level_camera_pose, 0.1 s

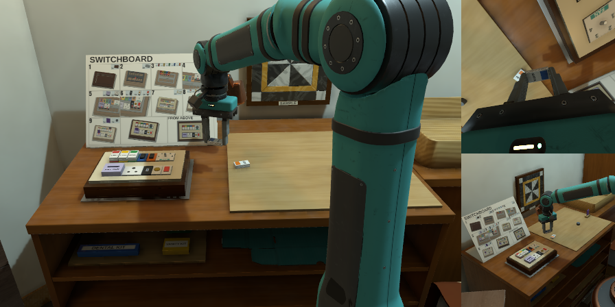R -45 440 947, 0 100 0, -94 0 33, 42. Camera 1318, 0 46 89, 100 1 0
R489610487500600500406500533042

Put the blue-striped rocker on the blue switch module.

R477610486500600500427500568032
